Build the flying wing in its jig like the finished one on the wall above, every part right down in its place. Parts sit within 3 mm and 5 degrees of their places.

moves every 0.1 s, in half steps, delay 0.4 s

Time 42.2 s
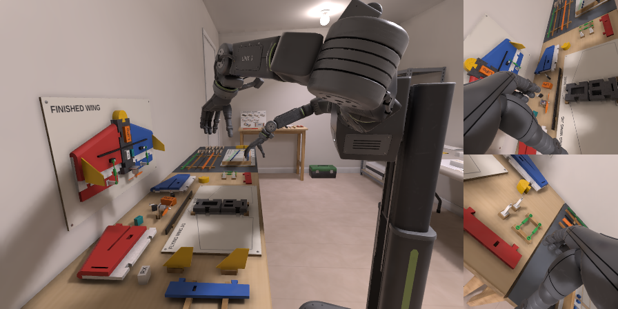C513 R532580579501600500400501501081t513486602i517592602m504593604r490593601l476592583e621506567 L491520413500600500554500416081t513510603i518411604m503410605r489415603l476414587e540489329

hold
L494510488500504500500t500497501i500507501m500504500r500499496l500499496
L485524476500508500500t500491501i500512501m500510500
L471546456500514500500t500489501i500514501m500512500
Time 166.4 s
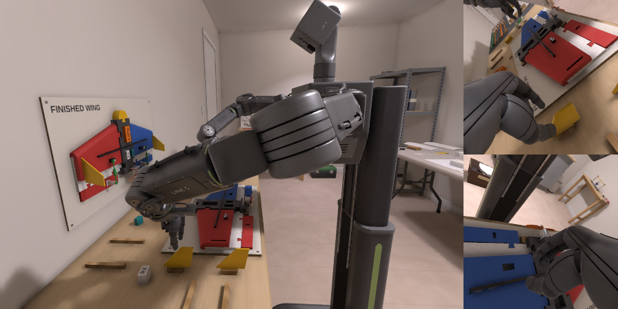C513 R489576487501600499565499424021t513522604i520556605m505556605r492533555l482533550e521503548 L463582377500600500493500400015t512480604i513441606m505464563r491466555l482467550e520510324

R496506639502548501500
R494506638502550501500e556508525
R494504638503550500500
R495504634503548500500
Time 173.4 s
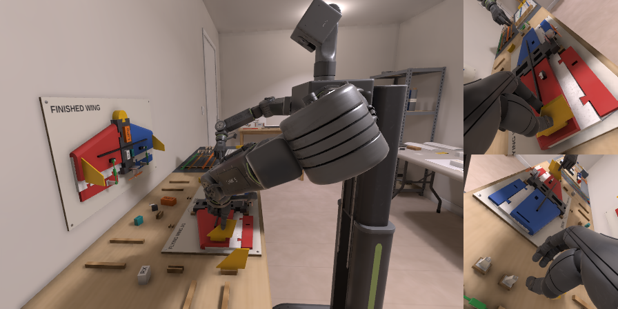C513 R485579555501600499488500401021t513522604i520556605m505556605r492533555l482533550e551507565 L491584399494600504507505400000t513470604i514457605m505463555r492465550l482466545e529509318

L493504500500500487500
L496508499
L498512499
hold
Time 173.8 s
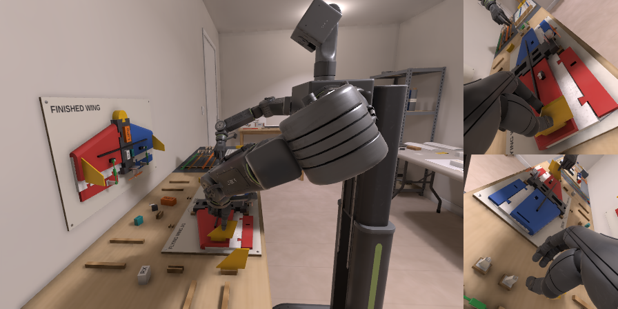C513 R485579555501600499488500401021t513522604i520556605m505556605r492533555l482533550e551507565 L491585399496600504507504400000t513470604i514457605m505463555r492465550l482466545e529509318

hold
hold
hold
L503500500t500497499i500503499
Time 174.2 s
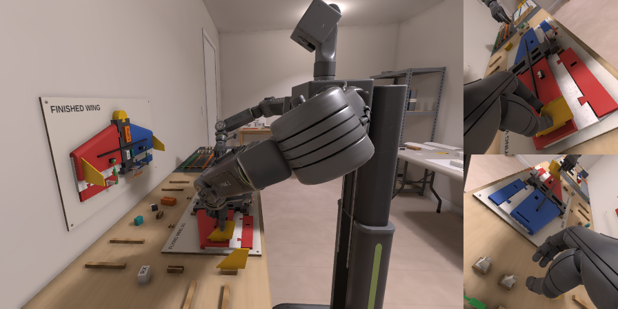C513 R485579555501600499488500401021t513522604i520556605m505556605r492533555l482533550e551507565 L490586399502600504507504400000t513470604i514457605m505463555r492465550l482466545e526510320

L503502500t499500500i500499500
Lt500501500
Lt501501500i500498501
Lt501502500i500497501
Lt501502500i500495501
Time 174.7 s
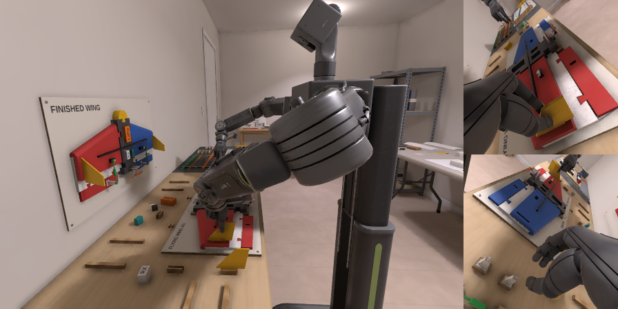C513 R485579555501600499488500401021t513522604i520556605m505556605r492533555l482533550e551507565 L490587399502600504507504400000t513470604i514457605m505463555r492465550l482466545e526510320

Lt500505500i499491500m500500503r500500502l500500501
Lt500503500m500501504r500501504l500501502
Lt499500500i499494499m500500505
Lt500498500m500500504r500501503l501501502
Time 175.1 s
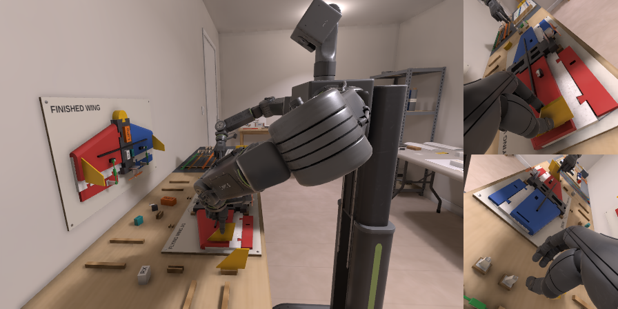C513 R485579555501600499488500401021t513522604i520556605m505556605r492533555l482533550e551507565 L490587399502600504507504400001t513472605i514455606m505463555r492465550l482466545e526510320

Lm500500503l501501502
Rt500500501 Lr500500502l500500501
Rt500497501i500505501m500497498 Ll500500501
Rt500487502i498516502m499487488 Ll500500501
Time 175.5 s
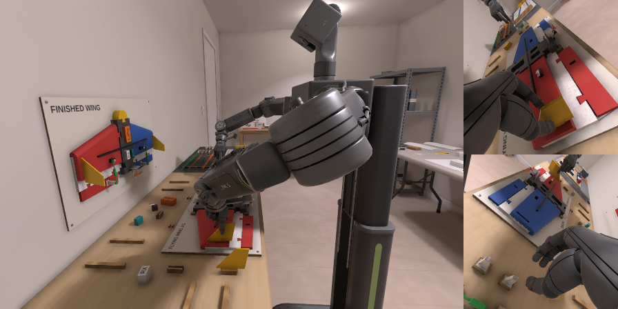C513 R485579555501600499488500401021t513522604i520556605m505556605r492533555l482533550e551507565 L490587399502600504507504400007t513475605i513448606m505463560r492466553l482467547e526510320

Rt500476501i496525501m499480472 Ll500500501
Rt500472498i493527498m500484463
Rt500478497i495519497m501494471
Ri496509497m501499486
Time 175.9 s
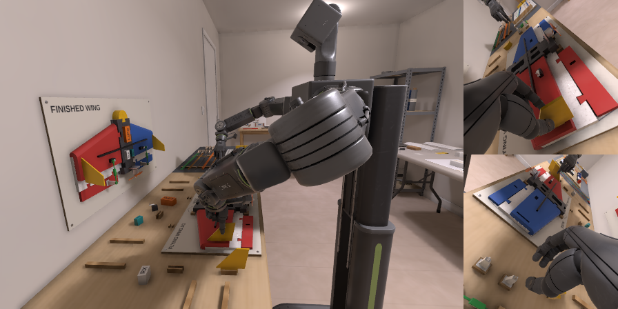C513 R485579555501600499488500401023t513521605i520558606m505555604r492533555l482533550e551507565 L490587399502600504507504400006t513474605i513448605m506463562r492466555l482468549e526510320

Rm500500495
Rm500500498
Ri500503499
R503502500t500505501i500495500 L501492498
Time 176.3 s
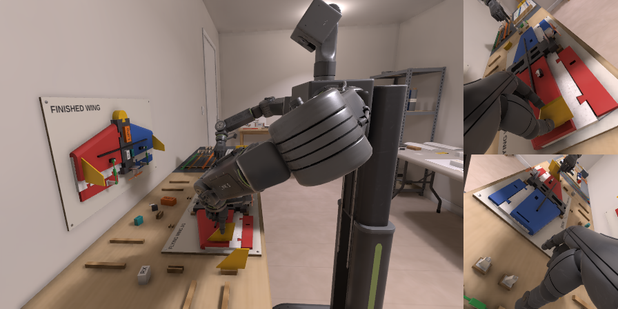C513 R485579555501600499488500401057t513492604i514588604m505537566r492533555l482533550e551507565 L490587399502600504507504400006t513474605i513448605m506463562r492466555l482468550e526510320

R503512500t500510501i500489500 L501478498e501488498
R504524498502502501500t500513501i500488500 L501458498e505480496
R506536499t500513500i500493499 L500436497500498500500
R507538498t500512500i500493499 L492426487500494500500
R506534499t500513500i500489500 L478428466500484500500
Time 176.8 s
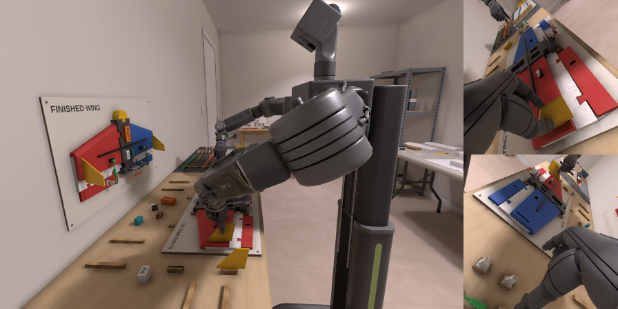C513 R485579555501600499488500401058t513490603i513586605m505537563r492533555l482533550e551507565 L490587399502600504507504400006t513474605i513448605m506463562r492466555l482468550e526510320

R504524498t500513500i500488500 L463444442498474499500
Rt500503500i500498500m500500499 L451466428498466499500
Rt500505499i500496499m500500497r500501498l500500498 L447484420497464500500
R503500500t500499500i500497500m500500499r500500501l501500500 L444496418497462500500
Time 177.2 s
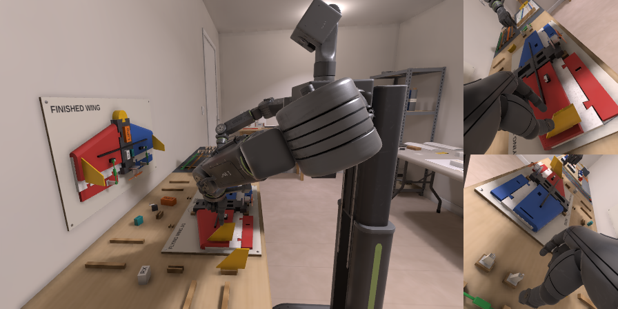C513 R485585555500600500487500401037t513505604i513573605m505537563r492533555l482533550e550509565 L489578398502600504508504400006t513474605i513448605m506463562r492466555l482468550e528507318

Rt500503500m500500501r500500501 L442502414499460502500
Rt500500501i500499500r500500501l500500501 L438506409497458500500
Rt500506499i500495499m500500499r500500499l500500499 L435506404497456500500
Rt500499500i500499500m500500501r499500500l500500501 L434506401496454502500
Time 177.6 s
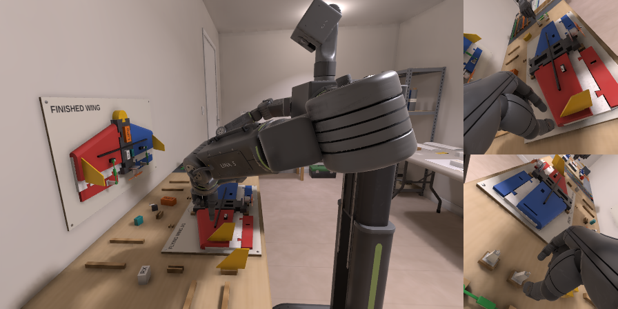C513 R486588555500600500487500401023t513515604i513564605m505537562r492534555l482533550e549510564 L482571388502600503524503403006t513474605i513448605m506463562r492466555l482468550e536506315

Rt500504499i500496499m500500499r500500499l500500499 L434508401496454502500
Rt500500501i500501501m500500501r500500501l500500501 L434508401496454502500
Rt500503500i500498500r500501500l500500499 L432508401497454500500e489496502
Rt500499501i500502501r500500501l500500501 L432506401497454500500e481494506
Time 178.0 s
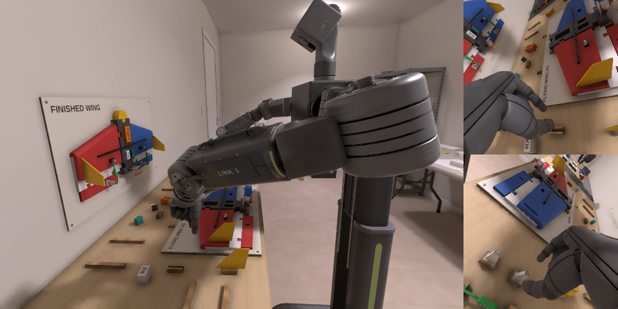C513 R486588555500600500487500401019t513517605i513560605m505537562r492534555l482533550e549510564 L472572374501600503546502411006t513474605i513448605m506463562r492466555l482468550e540506313

Rt500499500i500501500 L435506406497456500500e477494508
L441506416497460500500e477496508
L451506428497466500500e476498509
L464504448497474500500
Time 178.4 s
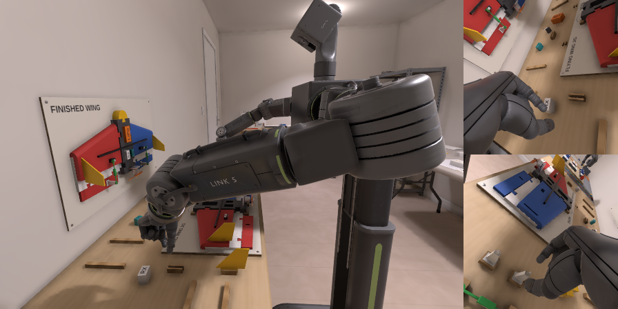C513 R486588555500600500487500401016t513519605i513559605m505536562r492534555l482533550e549510564 L461573357501600502568501427006t513474605i513448605m506463562r492466555l482468550e541507313

L476502465497484500500
L489500482
L496500492499496502500
hold
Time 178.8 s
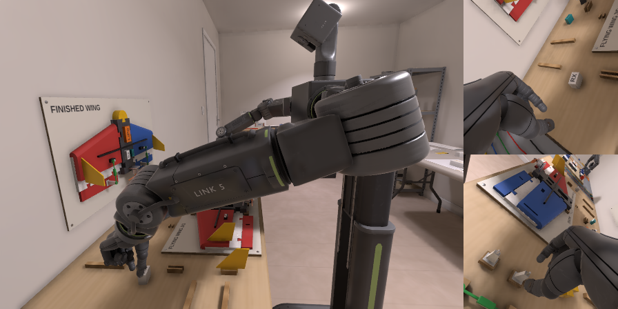C513 R486588555500600500487500401017t513518605i513560605m505537562r492534556l482533550e549510564 L450575343501600501583500444006t513474605i513448605m506463562r492466555l482468550e537506314

hold
hold
R501508498500496500500t500506500i500495500
R501516498500494500500
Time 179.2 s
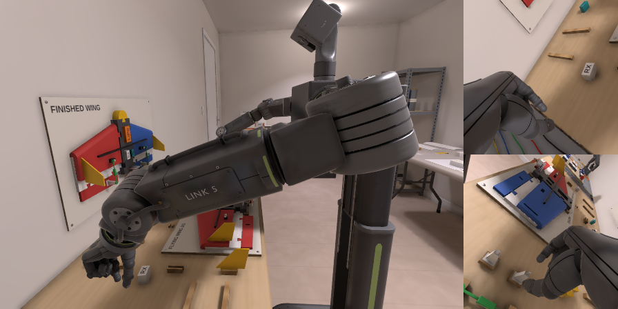C513 R486588555500600500487500401017t513518605i513560605m505537562r492534556l482533550e549510564 L447575338501600500587499450006t513474605i513448605m506463562r492466555l482468550e535506315

R501528498500492500500
R501534498t500505500i500495500
R503534500500496500500t500504500i500495500
R503530500t500504500i500495500
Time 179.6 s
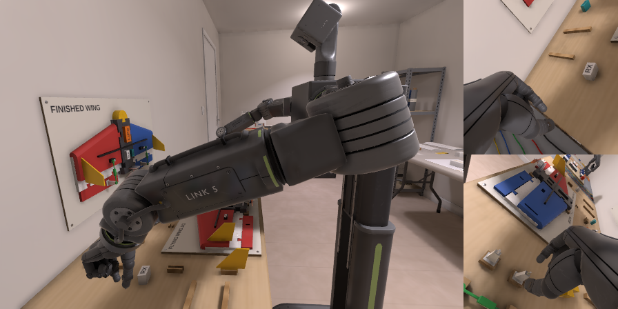C513 R486589555500600500488500401014t513521605i513558605m505537562r492534556l482533550e549510564 L447575338500600500587500451006t513474605i513448605m506463562r492466555l482468550e535506315

R503518500t500505500i501495500
R503510500t500505500i501495500
Rt500505500i501495500
Rt500505500i501495500
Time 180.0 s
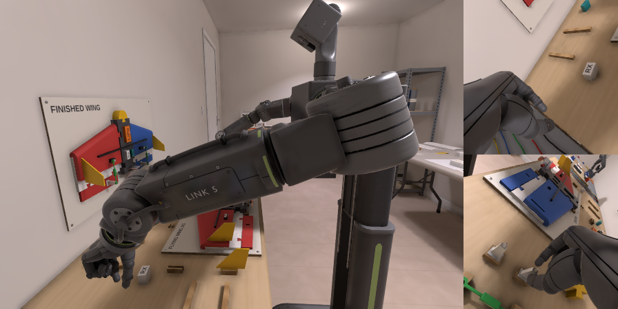C513 R486594555500600500491500400005t513527605i513552605m505537562r492534556l482533550e546512563 L447575338500600500587500451006t513474605i513448605m506463562r492466555l482468550e535506315

Rt500502499i500498499
Rt500506497i500494497m500500498r500500498l500500498
Rt501507497i501493497m500500497l501500498
Rt501508498i501492498r500500497
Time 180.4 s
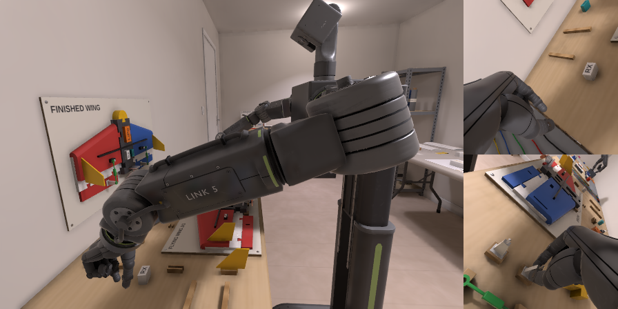C513 R486596554500600500491500400000t513531605i514547606m505537562r492534556l482533550e545513563 L447575338500600500587500451006t513474605i513448605m506463562r492466555l482468550e535506315

Rm500500497l501500498
R503496500m500500497r500500498
R503482500r500500498l500500498
R502464497
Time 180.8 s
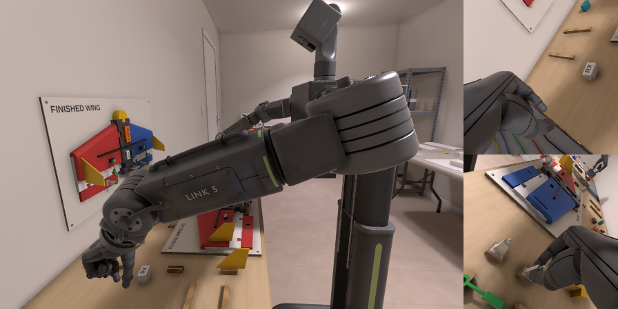C513 R486596555500600500491500400000t513532604i514546605m505537560r492534554l482533549e545513563 L447575338500600500587500451006t513474605i513448605m506463562r492466555l482468550e535506315

R504446485m500500498r500500498l500500498
R508440469
R512448447
R516462429499500502500 L503498500
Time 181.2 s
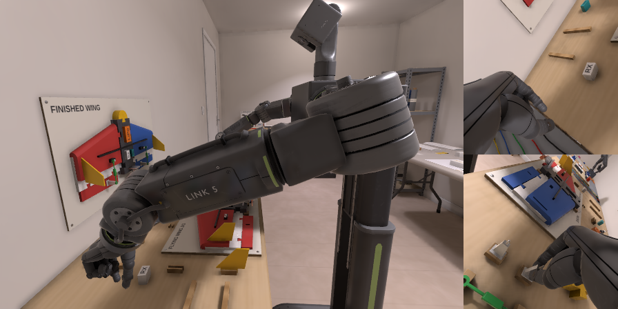C513 R486595554500600500491500400000t513532605i513546606m505537557r492533552l482533547e546513563 L447575338500600500587500451006t513474605i513448605m506463562r492466555l482468550e535506315

R518474419
R519482414
R520486410r500501499l500501499e512490504
R519488404e503490502
